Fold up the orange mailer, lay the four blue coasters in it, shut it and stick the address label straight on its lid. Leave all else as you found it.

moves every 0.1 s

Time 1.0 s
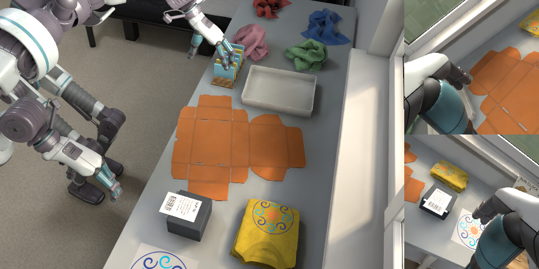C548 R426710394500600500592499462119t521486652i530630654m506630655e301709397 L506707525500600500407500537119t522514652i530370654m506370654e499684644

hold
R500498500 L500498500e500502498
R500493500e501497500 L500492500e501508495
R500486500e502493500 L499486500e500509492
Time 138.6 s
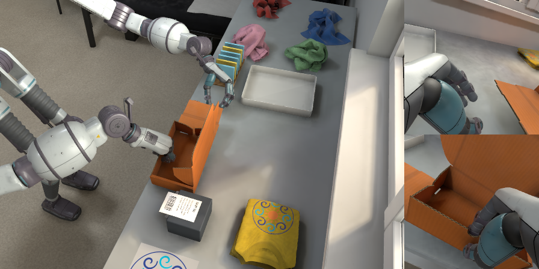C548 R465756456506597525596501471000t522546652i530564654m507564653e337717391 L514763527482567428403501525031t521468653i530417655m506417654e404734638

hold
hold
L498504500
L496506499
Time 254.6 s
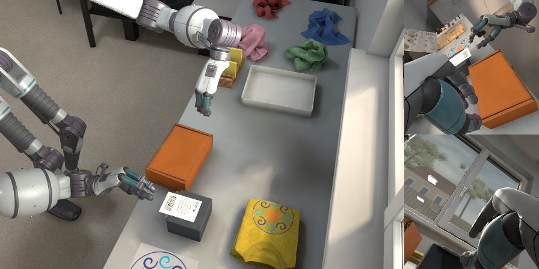C548 R458749412590531470529405490016t521533653i523583655m509554593e315705379 L503725485500600500532500595020t521462653i530422655m506422654e450703591

R518513494
R517508495
R515504495
R513502495
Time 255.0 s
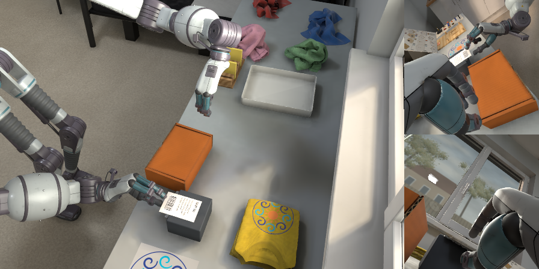C548 R466753410590531470529405490016t521533653i523583655m509554593e320708382 L503725485500600500532500595020t521462653i530422655m506422654e450703591

R512501496e510501501
R512500496
R508500497
R503500499
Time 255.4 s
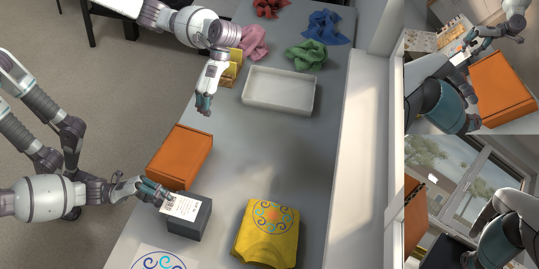C548 R471754408590531470529405490016t521533653i523583655m509554593e323709382 L503725485500600500532500595020t521462653i530422655m506422654e450704591

hold
hold
Rt500503500i500498500
Rt500506500i500495500
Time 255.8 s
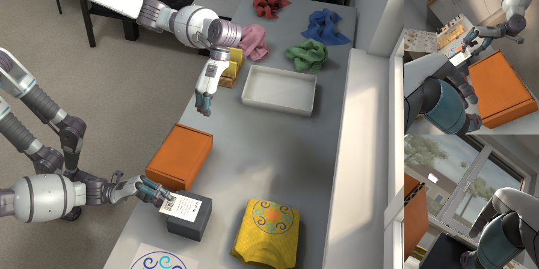C548 R470754408590531470529405490015t521533653i523583655m509554593e323709382 L503725485500600500532500595020t521462653i530422655m506422654e450704591

hold
Rt500505500i500495500
Rt500505500i501495500
Rt500505500i501495500
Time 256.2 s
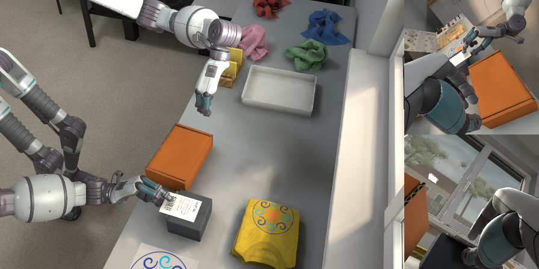C548 R470754408590531470529405490006t521540653i523577655m509554593e323709382 L503725485500600500532500595020t521462653i530422655m506422654e450704591

Rt500505500i501495500
Rt500505500i500495500
Rt500505500i500495500
Rt500505500i501495500
